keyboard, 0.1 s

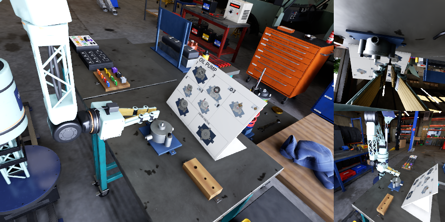R 21 528 664, 81 18 56, -57 0 82, 12. Base. Camera 631, 10 61 79, 99 -16 0

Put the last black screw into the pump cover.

> f2 x12
